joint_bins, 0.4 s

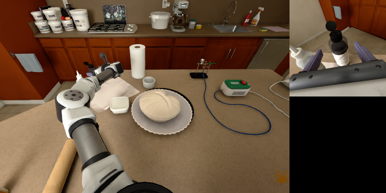R joints -43 97 108 62 -33 -71 84, 985 332 1047, 50 79 -35, 85 -53 1, 89. Torso joints 678. Base. Head 0 42. Camera 254 0 1476, 74 0 -67, 0 -100 0

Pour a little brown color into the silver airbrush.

143 113 129 83 133 154 136 205 128 128 128 128 128 128
